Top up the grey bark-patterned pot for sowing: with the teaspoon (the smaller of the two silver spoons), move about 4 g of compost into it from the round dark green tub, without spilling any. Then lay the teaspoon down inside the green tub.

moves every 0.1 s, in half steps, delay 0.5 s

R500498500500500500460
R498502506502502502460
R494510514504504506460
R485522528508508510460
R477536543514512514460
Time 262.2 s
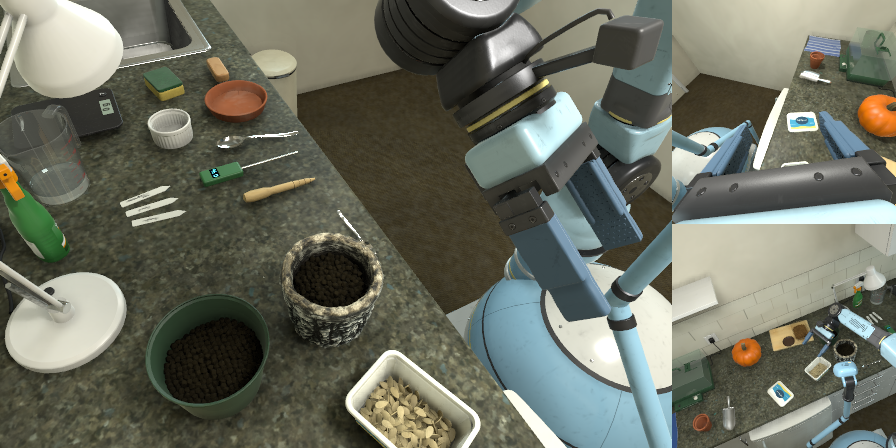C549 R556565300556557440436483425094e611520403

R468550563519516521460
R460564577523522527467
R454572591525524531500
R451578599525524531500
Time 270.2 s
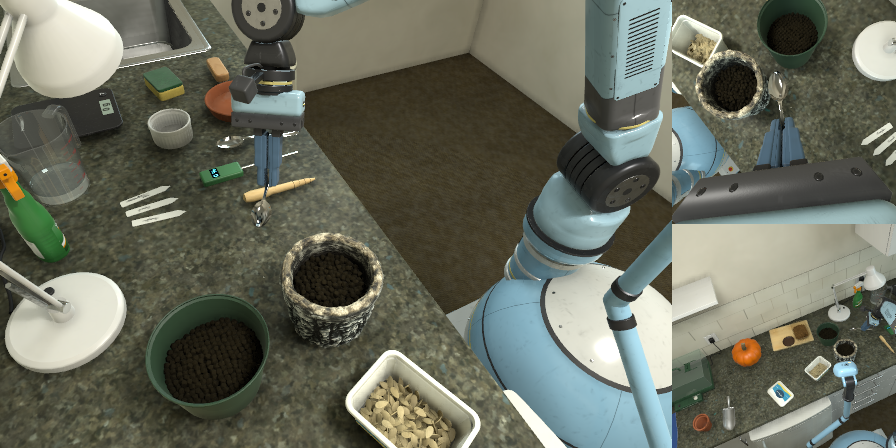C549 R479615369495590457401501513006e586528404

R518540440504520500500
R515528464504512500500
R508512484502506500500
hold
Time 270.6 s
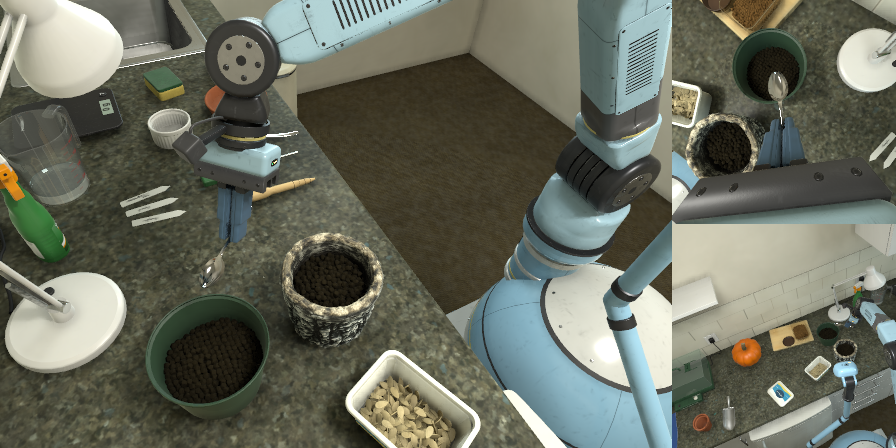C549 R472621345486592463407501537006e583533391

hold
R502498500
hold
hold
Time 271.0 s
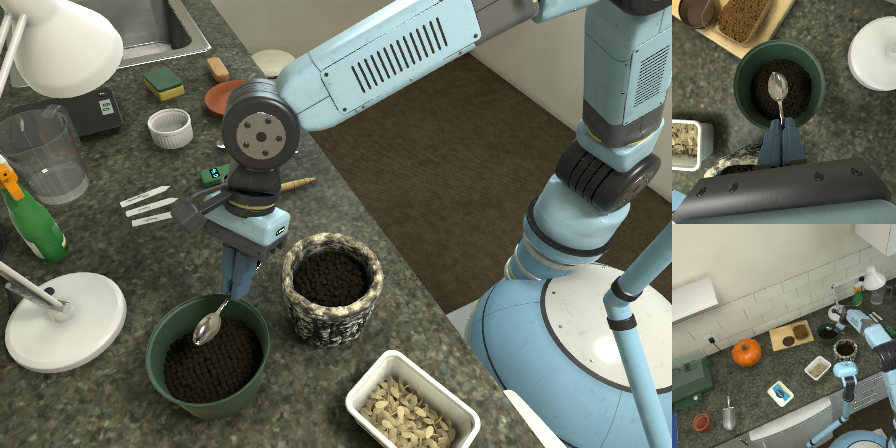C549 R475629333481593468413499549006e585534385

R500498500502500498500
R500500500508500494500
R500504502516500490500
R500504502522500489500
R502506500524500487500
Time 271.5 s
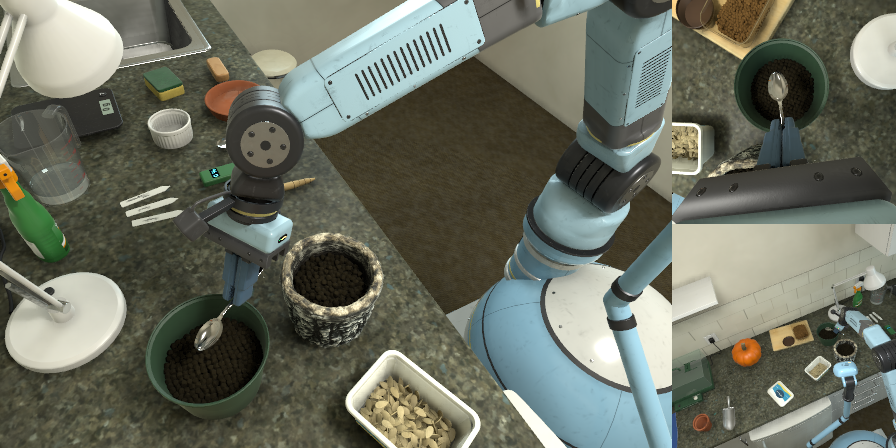C549 R475629333481593468413499550006e585534385

R502506502526500485500
R500506502528500483500
R500504502528500483500
R500504502528500485500
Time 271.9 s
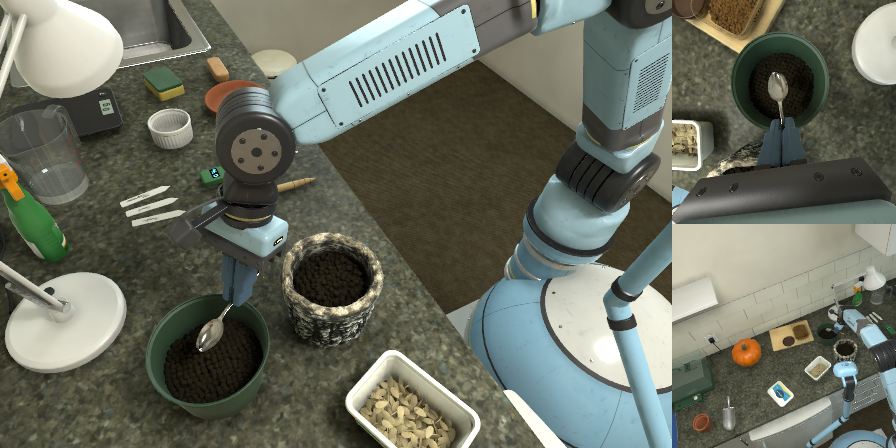C549 R475630334487597478413500550006e582537380

R500504502528500485500
R500506500526500485500
R500508498522500487500
R496512494516500490500
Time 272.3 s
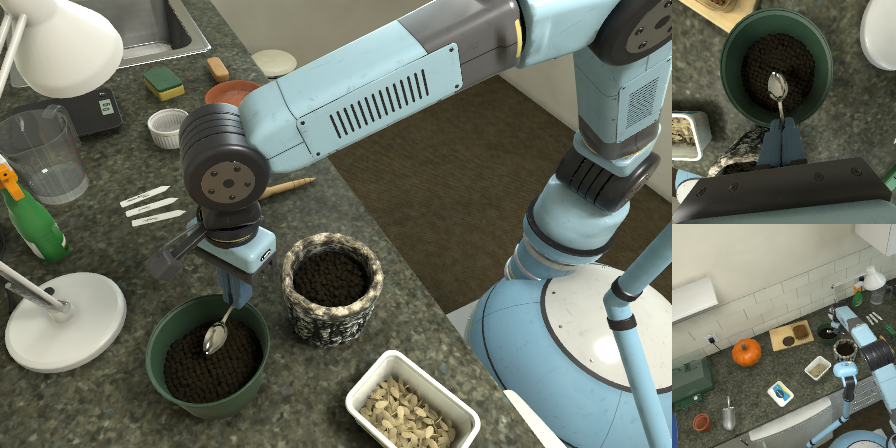C549 R476631334499600498413500550006e577544371

R492518488510500494500
R490520484
R490518482
R489518478496500502500
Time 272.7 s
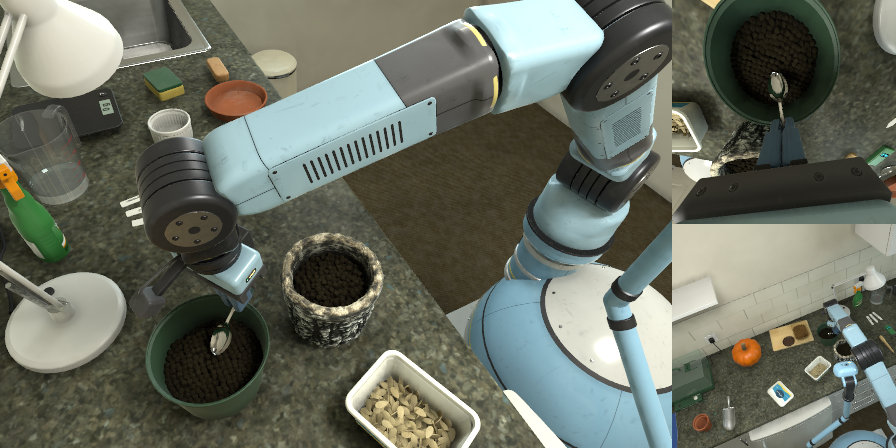C549 R476633334510598517413500550006e571552364

R487516476490500506500
R487512476484500510500
R489508478480500511500
R490502484476500513500
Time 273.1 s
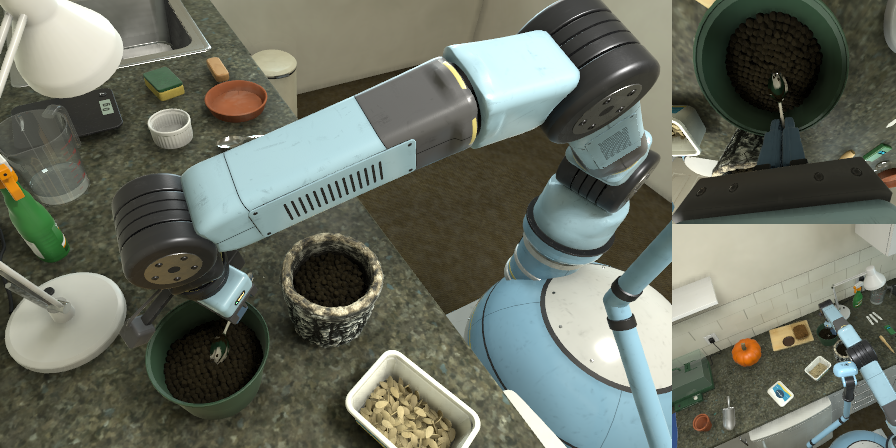C549 R474637331512597521413500550006e567558360

R494496490474500515500
R498490496472500517500
R502482500472500517500
R504478508472500517500
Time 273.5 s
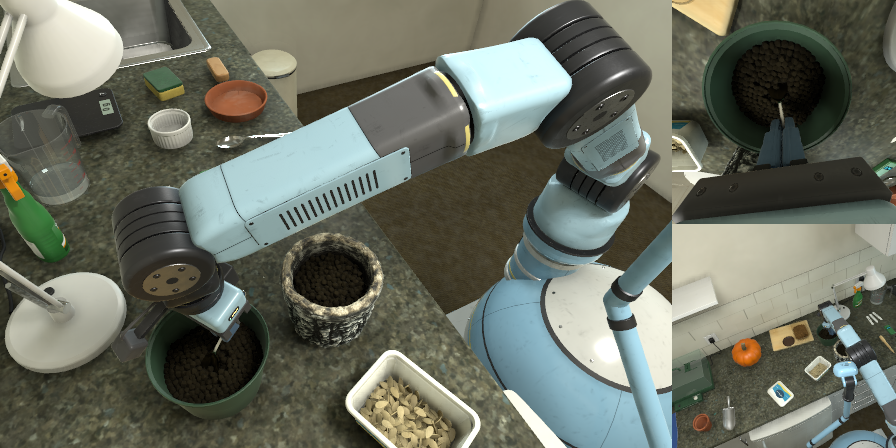C549 R471641326507599511413500550006e567558361

R506478510472500515500
R508476510472500515500
R508476510472500515500
R506476510472500515500
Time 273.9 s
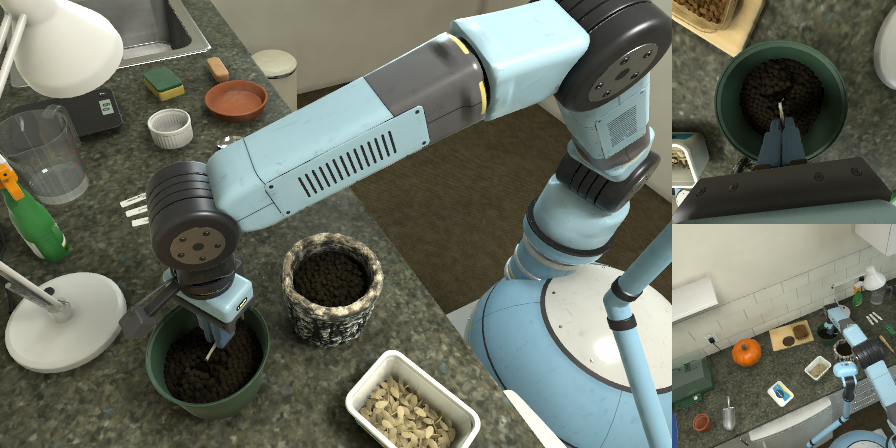C549 R470639325493599489413500550006e572549369

R506476510472500515500
R506476510474500515500
R506476510478500513500
R504484506482500510500
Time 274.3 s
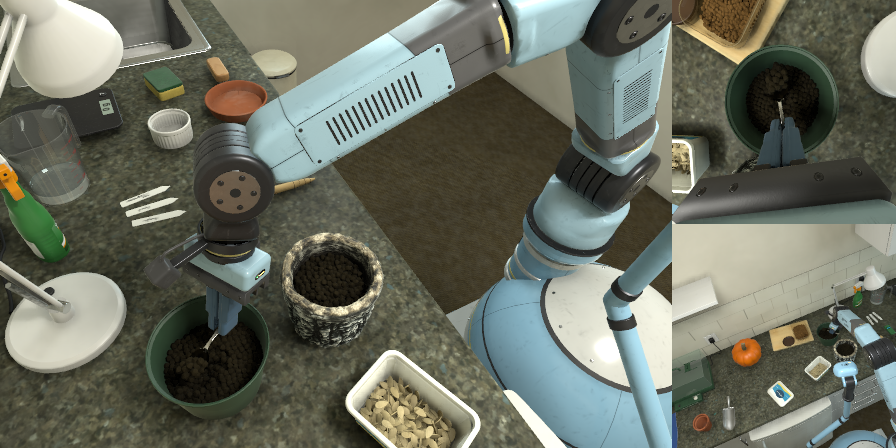C549 R471635327483594471413500550006e578539380

R504488504488500508500
R502494502
hold
hold
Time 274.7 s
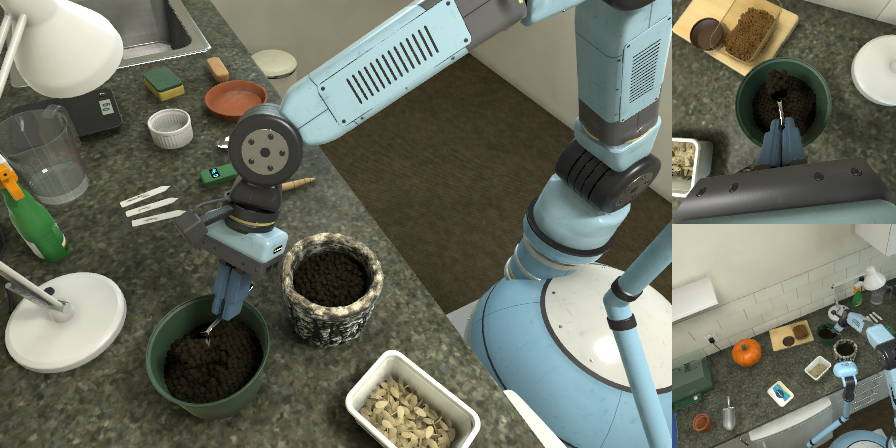C549 R472630329473584453413500550006e582533391

hold
hold
hold
R502492502498498500500
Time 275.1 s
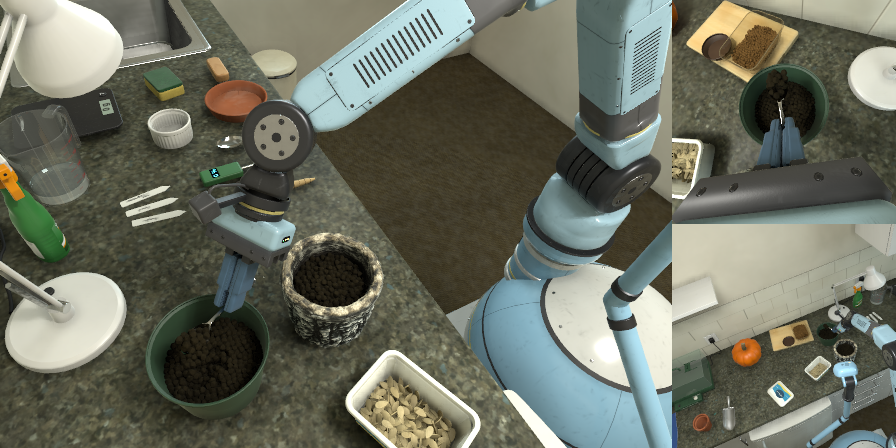C549 R473629330471581449413500550006e583532395

R508488504498496500500
R516482512500496500500
R522478517500494500500
R529474525500492500500
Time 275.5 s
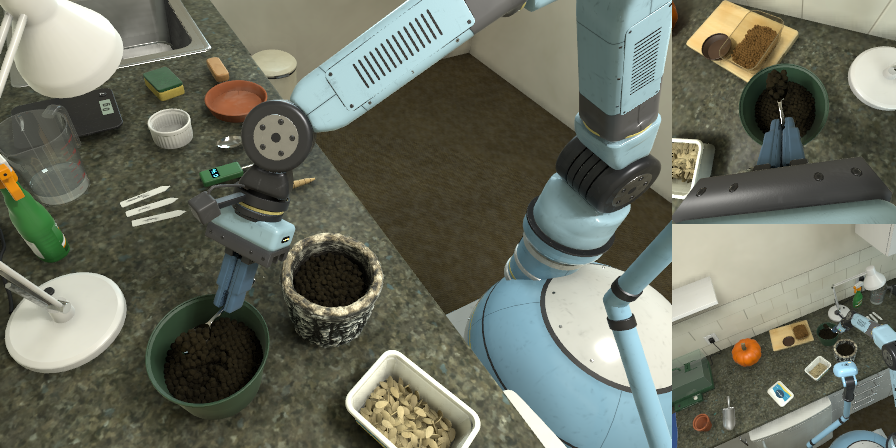C549 R473629330471581449413500550006e583532395

R539472531500490498500
R549470541500486500500
R557474548500484500500e547476527
R563478554500484498500
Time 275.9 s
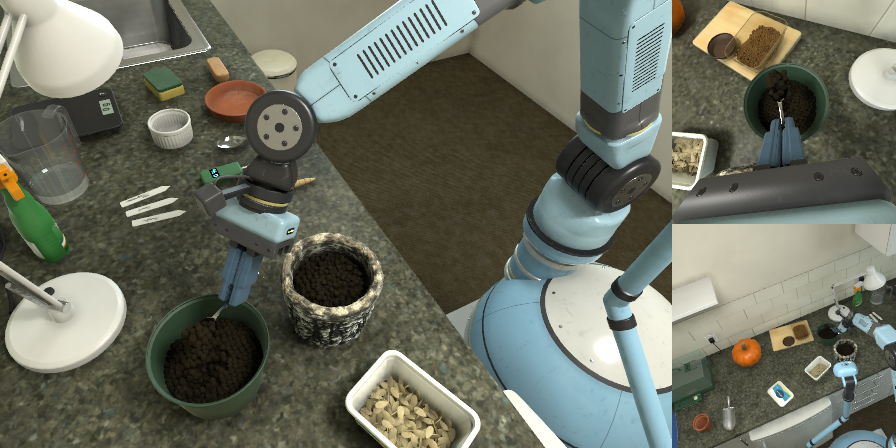C549 R476626332472580448412500547006e586530397

R567484554500484498500
R567494558500484500500
R565502554502484500500
R555508547502486498500
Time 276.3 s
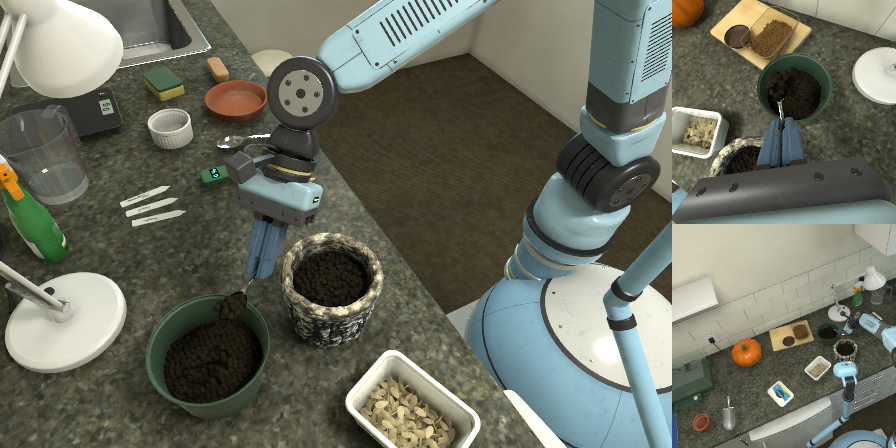C549 R486620341477580445408500538006e595525404

R547510539500488498500
R537512531500490498500
R531510525500492500500
R520510517
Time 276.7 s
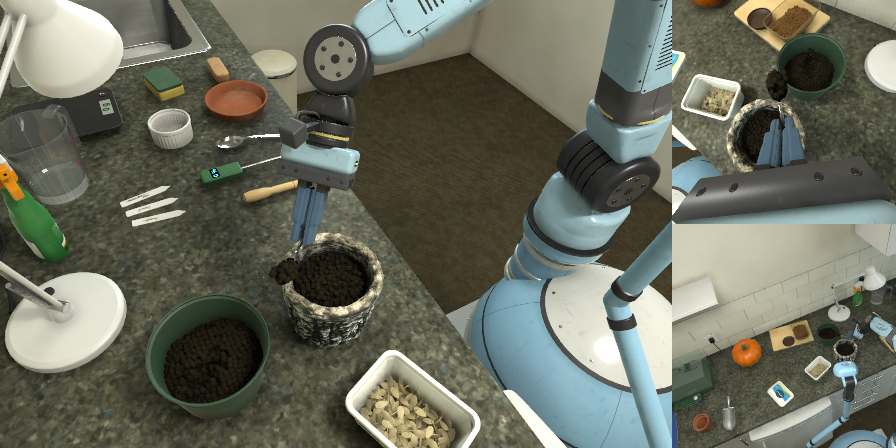C549 R500619353483580443404500527006e605520410

R512506510500498500500
R506502504
hold
hold
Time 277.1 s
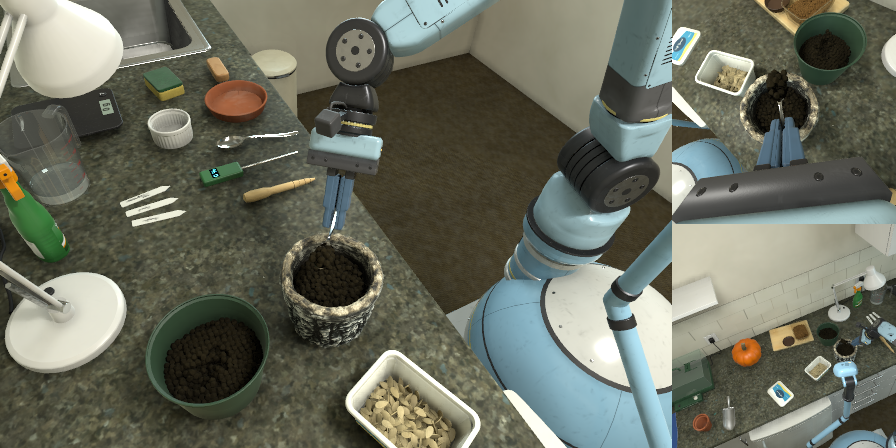C549 R509622360488580442402500520006e610519413

hold
hold
hold
hold
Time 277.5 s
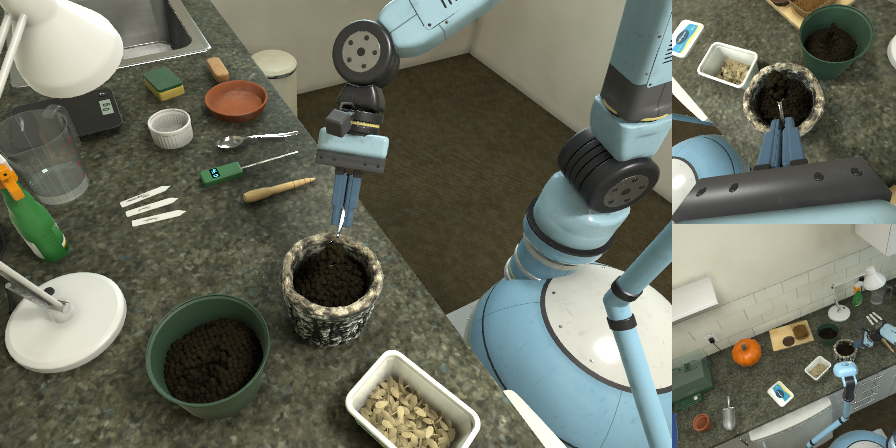C549 R510623361489581442402500519006e611519413

Re496500510
hold
R500498502506498500500
R500498498514496500500
R498498500524496503500
R498498504536496505500
R498496504544494505500
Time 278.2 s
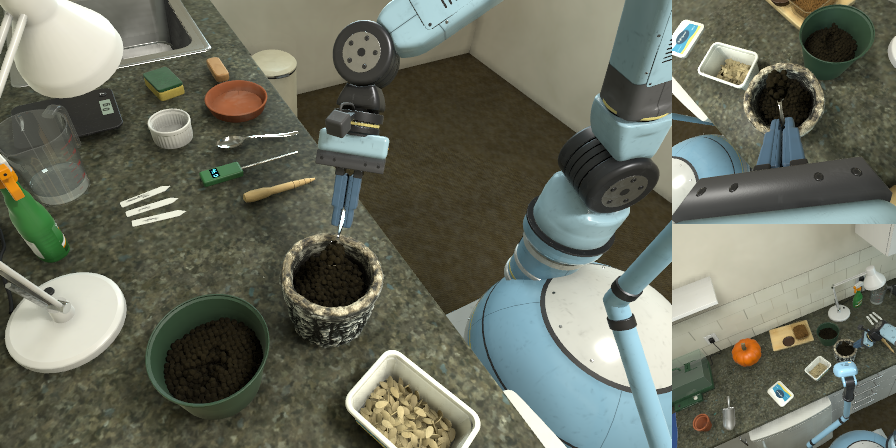C549 R510623362489581442402500519006e610519415

R496494502548492505500
R496492500550492507500
R498490496552492509500
R498488494552494509500
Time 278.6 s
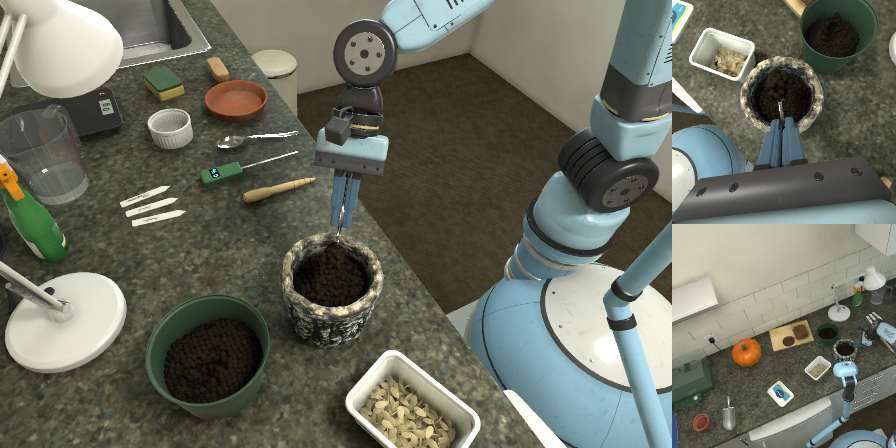C549 R510623362489589456401496516006e611519413

R498486492550494509500
R500484490550492509500
R500482486550492511500
R502484484550494511500
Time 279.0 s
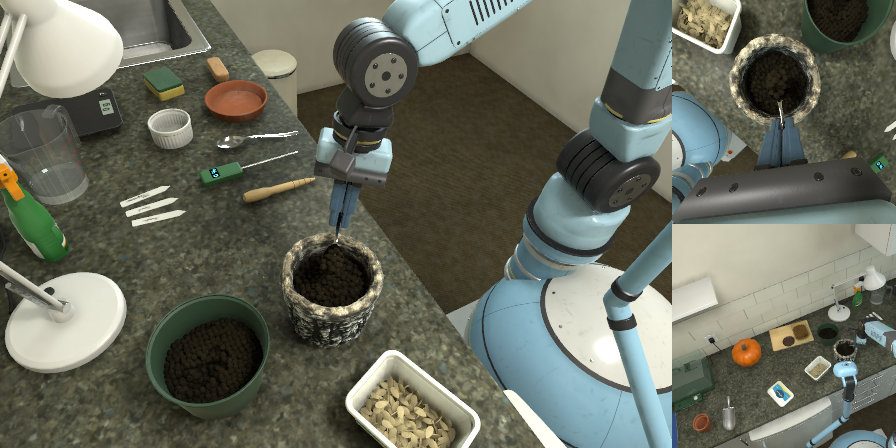C549 R509622362486599490401487506006e611519407

R502482482550494513500
R505484480550492513500
R505484478550492513500
R505488478548494513500
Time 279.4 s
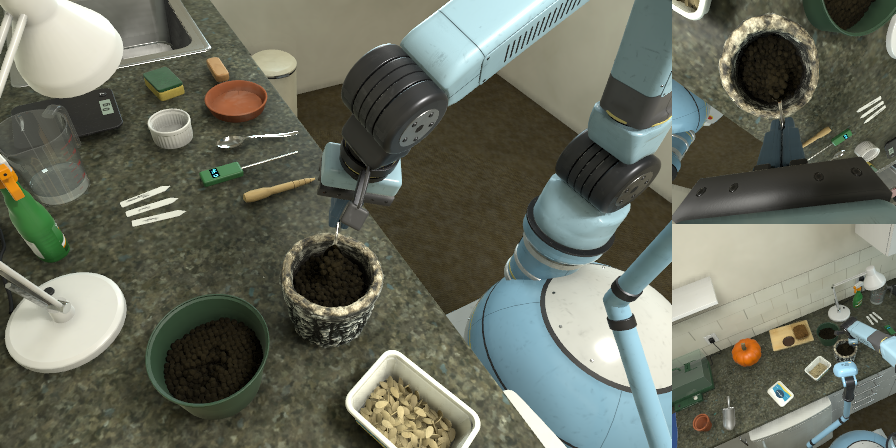C549 R509619360478594525402479495006e608521400

R507490480544494513500
R504492484534494511500
R504494490522496509500
R502496496512500504500
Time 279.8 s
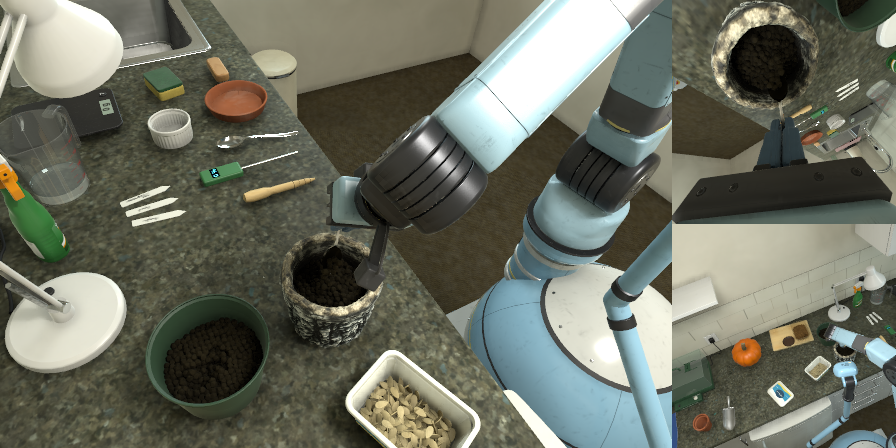C549 R509615356468577555405474481006e605524389

hold
hold
hold
hold
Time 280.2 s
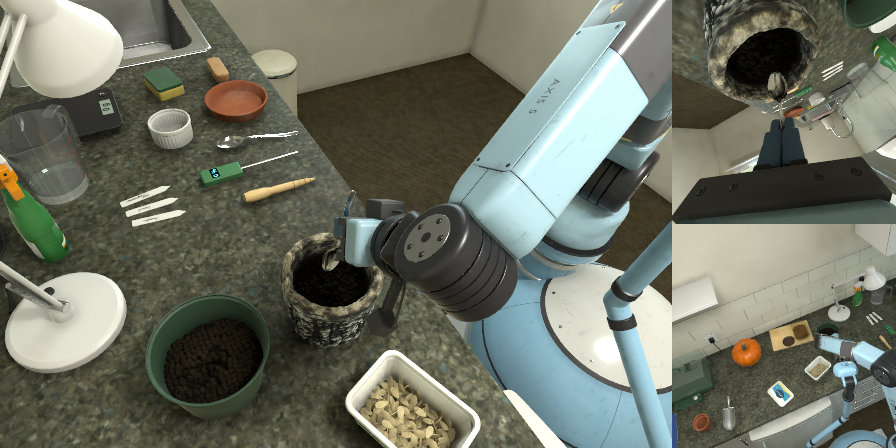C549 R510614352460558571408472471006e603527381

hold
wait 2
R500498502
hold
hold
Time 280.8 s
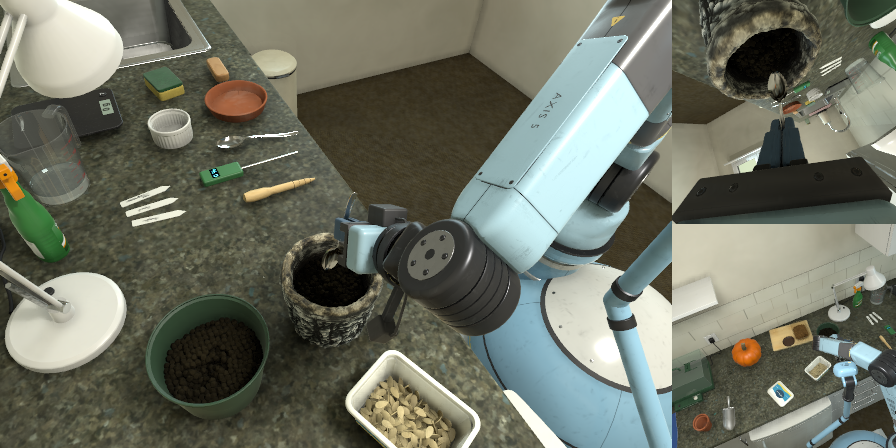C549 R510614352460557572408473471006e602528380

hold
R500494502494500498500
R500488504488502496500
R498480508478504493500
R490476506470506491500
R480474499460512487500
R468482489452516485500
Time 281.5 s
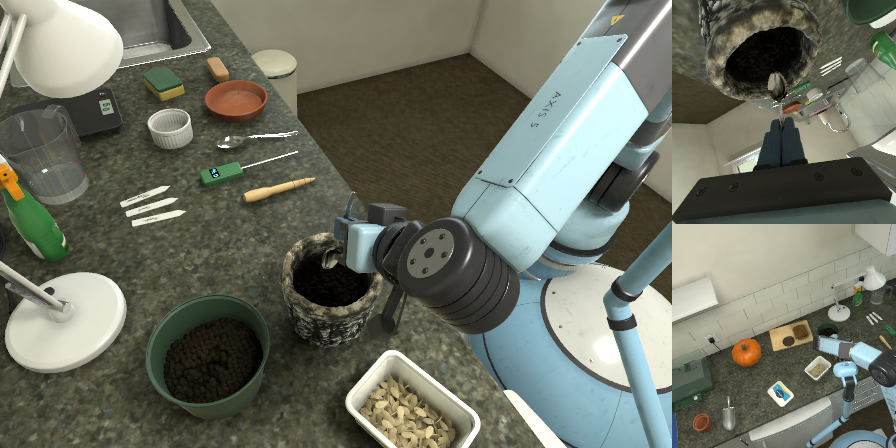C549 R510614353460557572408473471006e602527381

R457492477450520485500
R447506465450524487500
R439522456450528489500
R435532454448528491500
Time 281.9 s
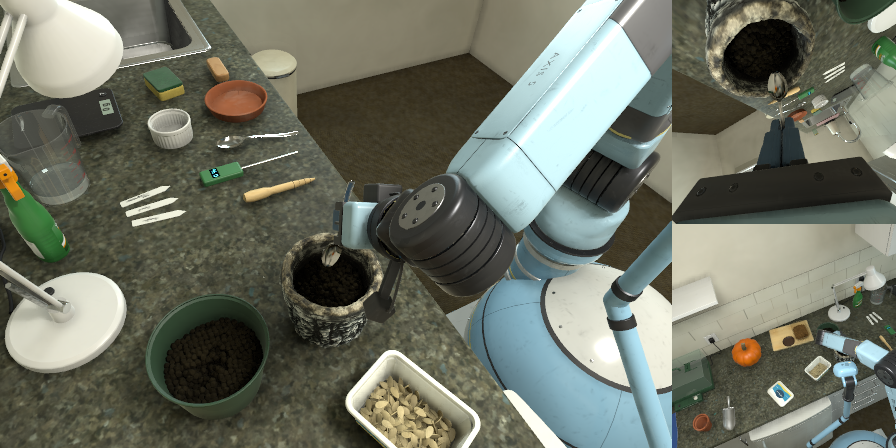C549 R509610354466571561406473479006e604525387

R433540450448528495500
R435542452448528499500
R437544454448528501500
R441544456450528503500
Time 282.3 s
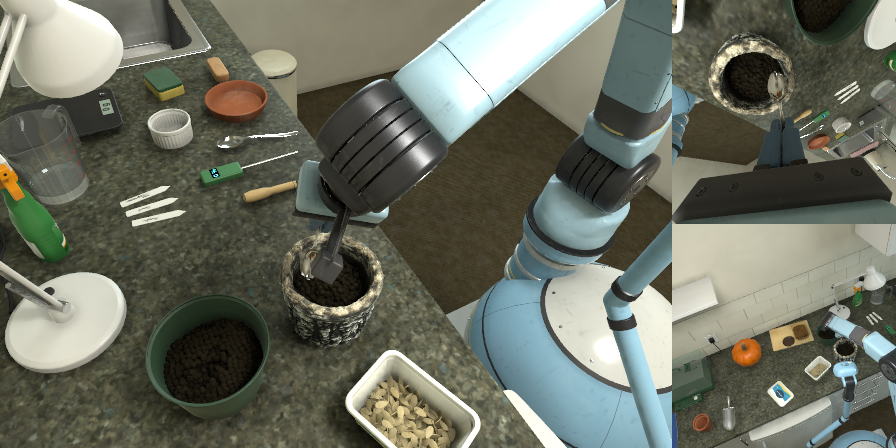C549 R499610348483592535402480504006e595528389

R449540463458524505500
R459534471466520507500
R473526479476514505500
R484516490484508504500
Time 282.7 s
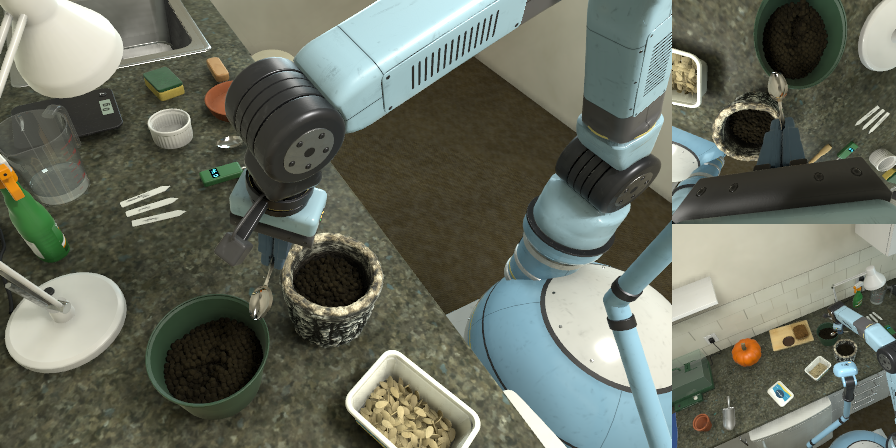C549 R485618338490600501405490530006e582533391

R494506494492504502500
hold
hold
hold
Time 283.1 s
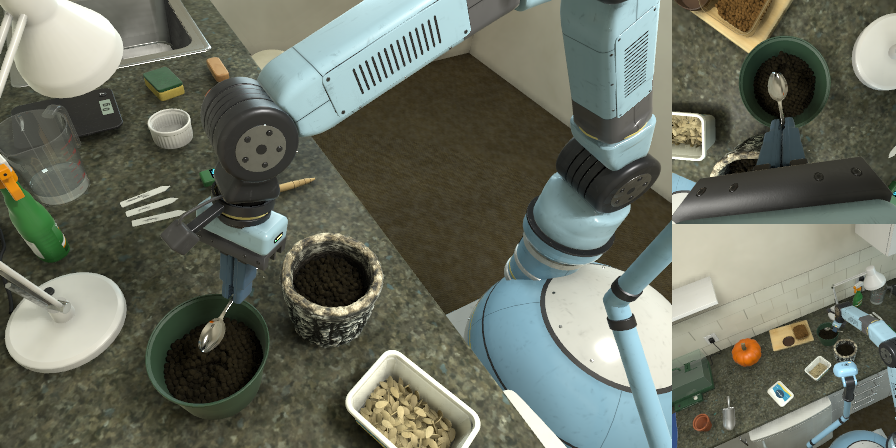C549 R474627331485596475412498547006e576536394

R500502498504500498500
R498504496508500496500
R496508492512500492500
R496510490516500490500
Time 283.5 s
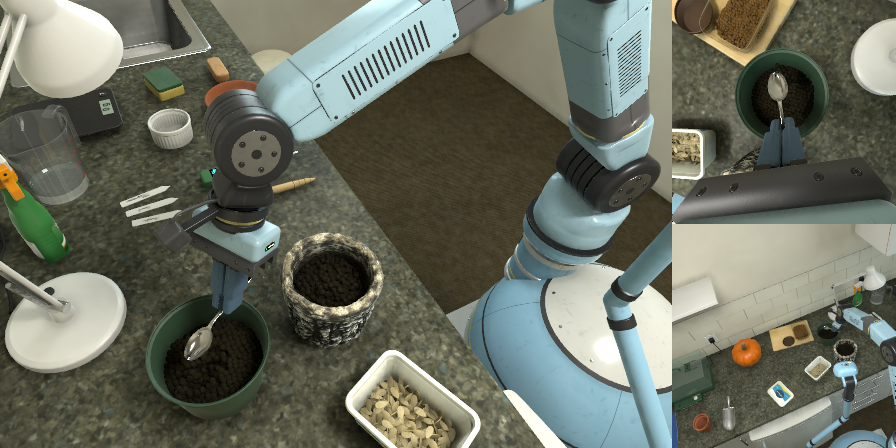C549 R473628330483594470413500549006e576536395

R494512490520500491500
R494510490520500491500
R494510490518500490500
R494512490516500490500
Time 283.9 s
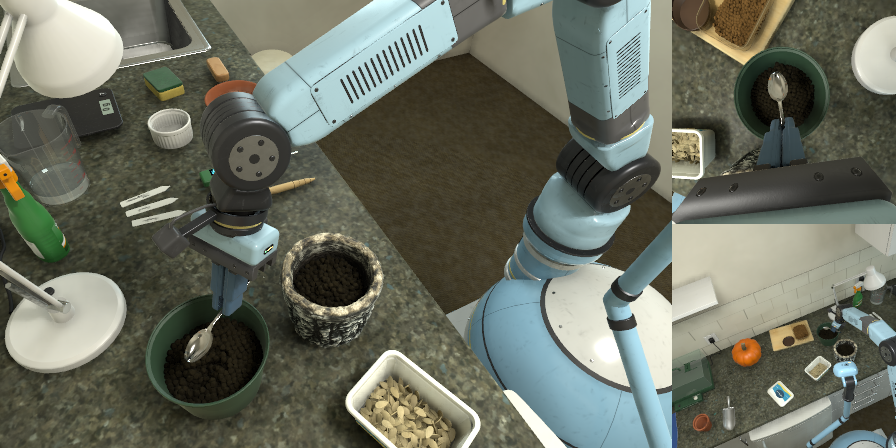C549 R472629329486596475413500549006e574538392

R494522490512500492500
R494532488
R494530490
R494526490496500502500
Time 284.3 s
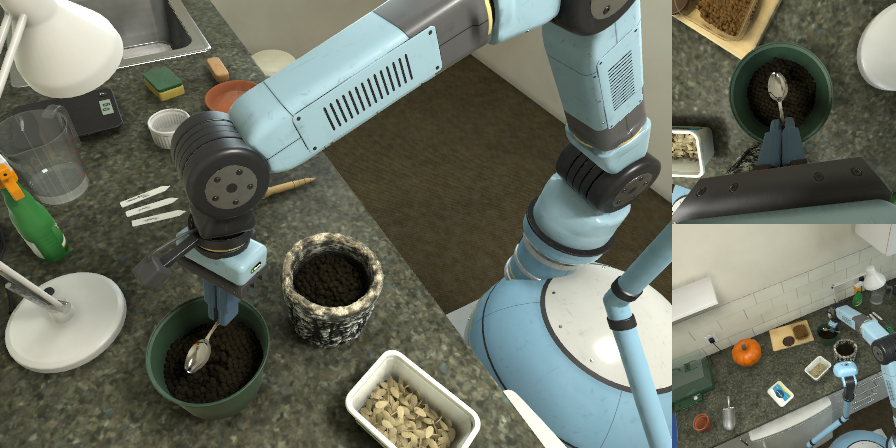C549 R471632327493599488413500549006e569544385

R496524490492500506500
R498520494490500506500
R498514498490500506500
R498510500492500506500
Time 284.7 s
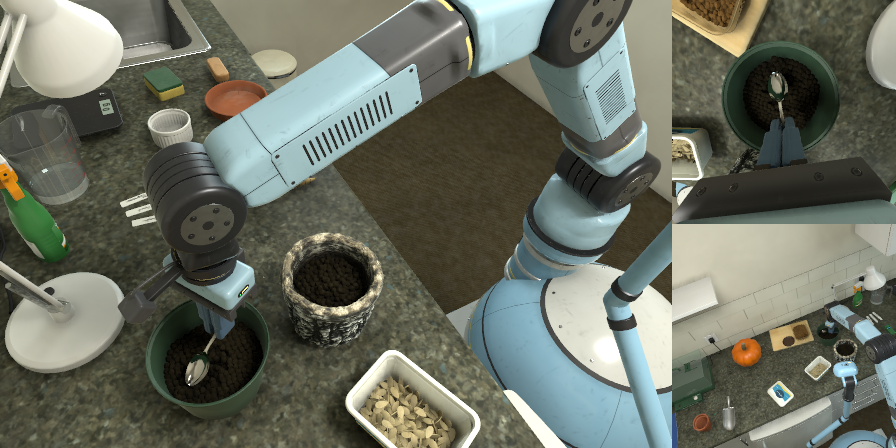C549 R470638325497600495413500549006e565549380

R502504498
hold
hold
hold
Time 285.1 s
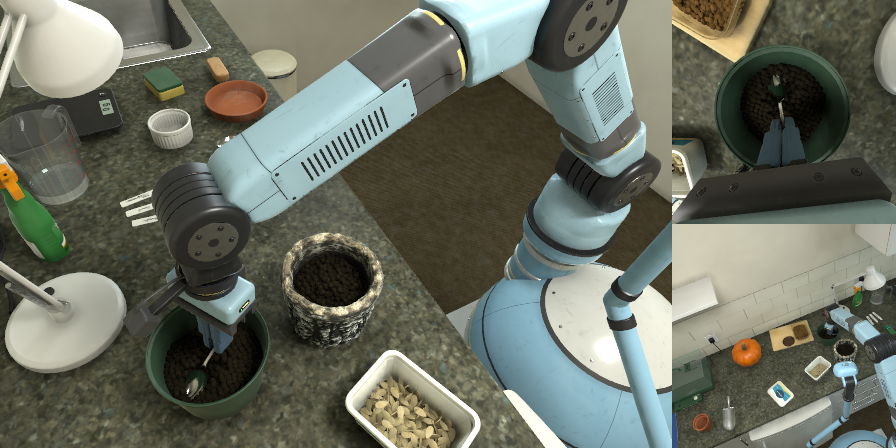C549 R469643323494599489413500549006e564548382

hold
R500498500500500500524
hold
hold
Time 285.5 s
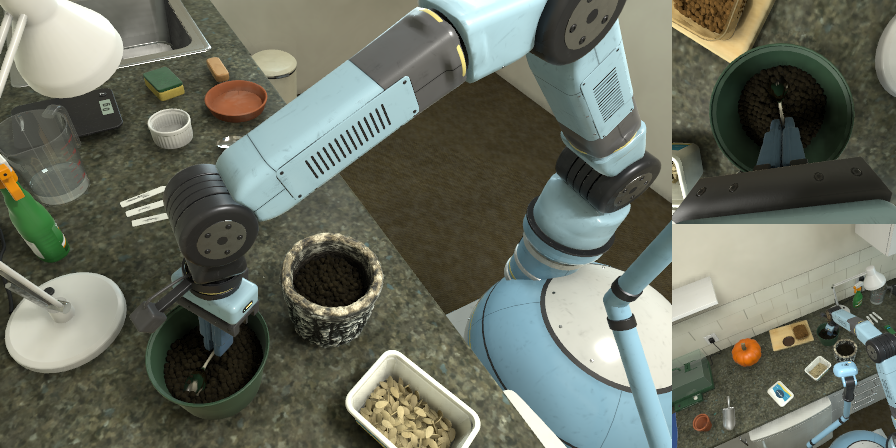C549 R469644323492599486413499549006e565548382

hold
hold
hold
hold
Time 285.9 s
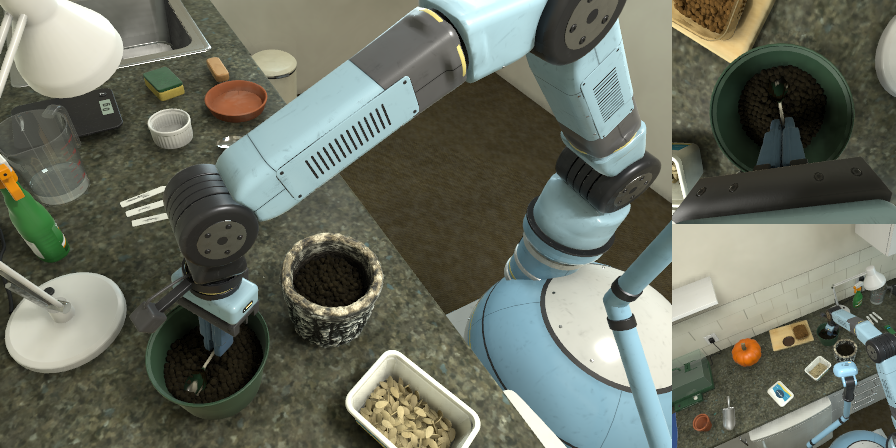C549 R469644323492599486413499549006e565548382

hold
hold
R500496498
R500490498
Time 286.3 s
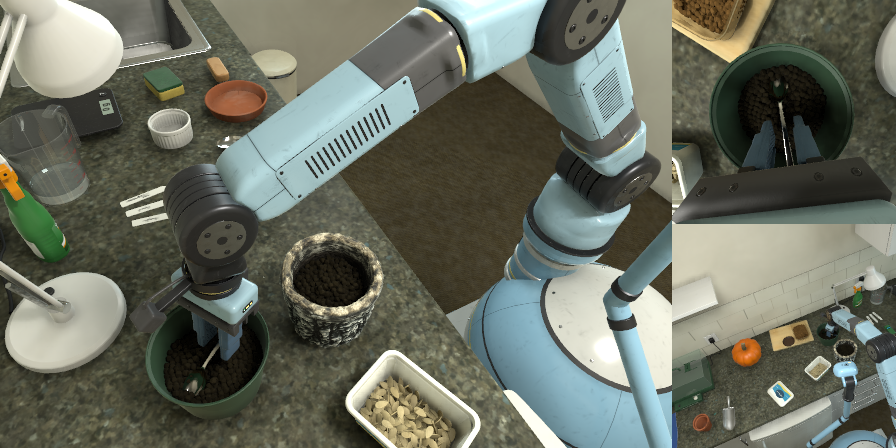C549 R469644323492599486413499549030e565548382

R500474500
R502454500498500500500
R506434502496500502500
R512424504492500504500
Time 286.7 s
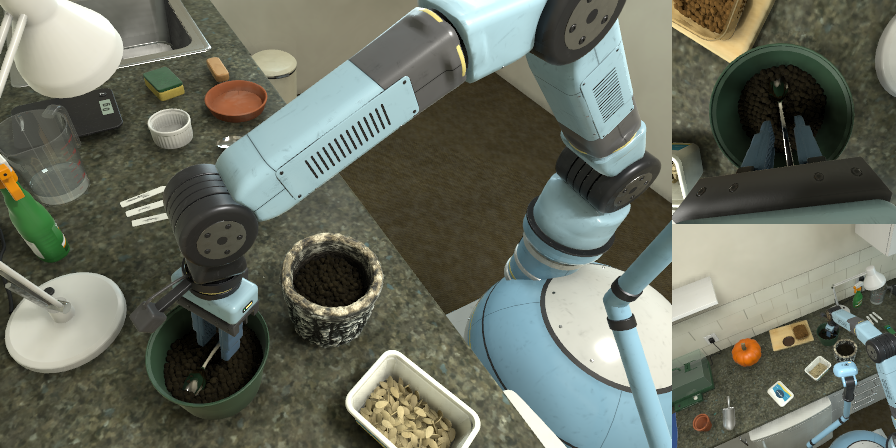C549 R469644323492599486413499549030e565548382

R524420509482500510500
R534424515474500513500
R540424519472500515500
R536434515474500515500
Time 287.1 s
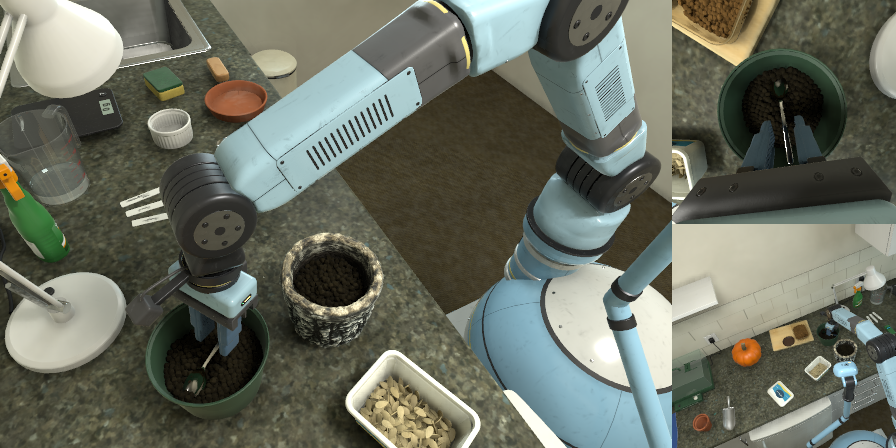C549 R469637323491599485413500549030e567545384

R528452511480500511500
R516472506486500506500
R508486502
hold
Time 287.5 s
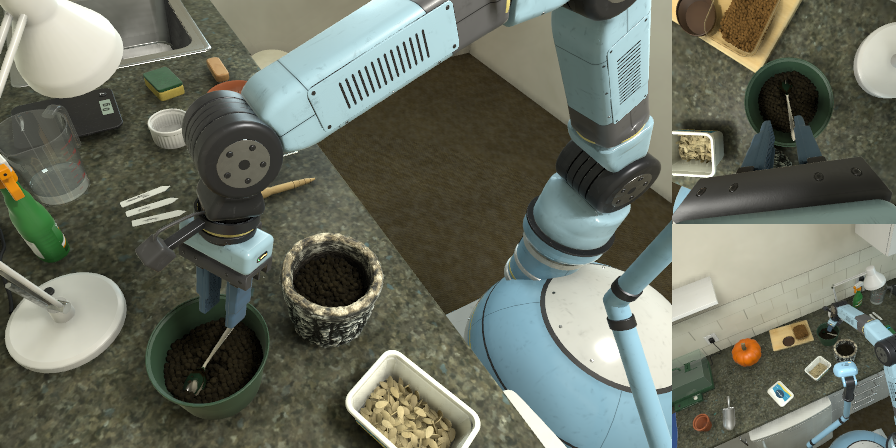C549 R476619326482593469413500549030e580533395

hold
hold
hold
R500498500500500502500
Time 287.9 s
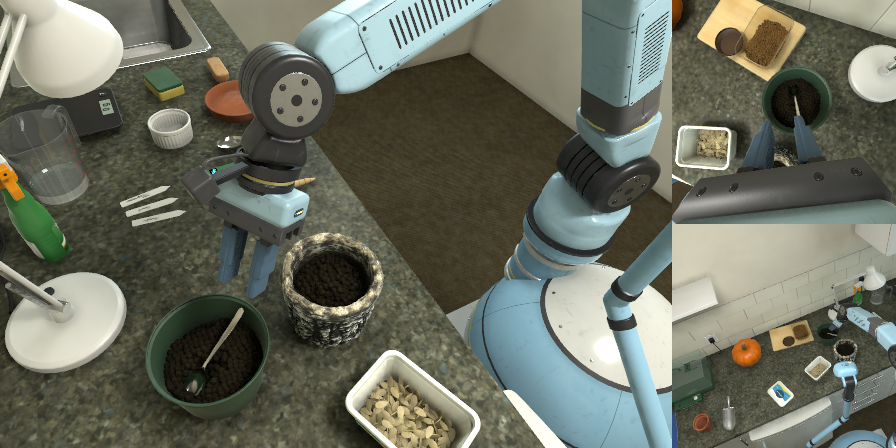C549 R480612328477588459413500549030e588528401

hold
R500498498500500500500
R500498498
hold
hold
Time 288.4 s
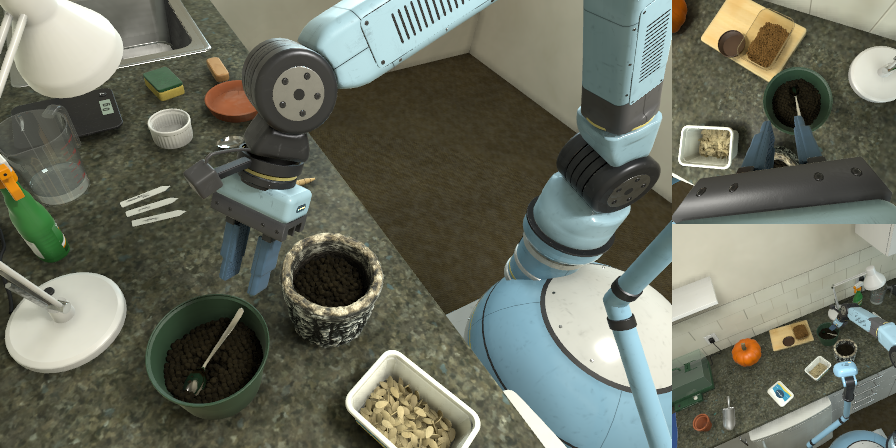C549 R480612328477588459413500549030e588528401

hold
hold
hold
hold
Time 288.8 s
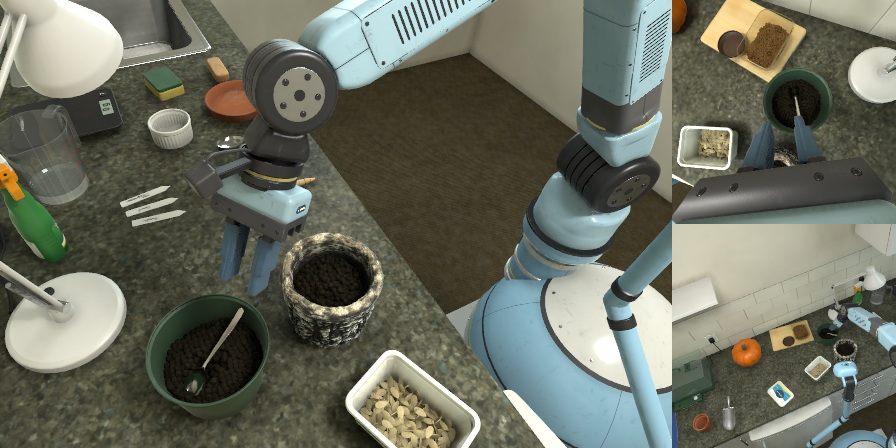C549 R480612328477588459413500549030e588528401

hold
hold
hold
hold
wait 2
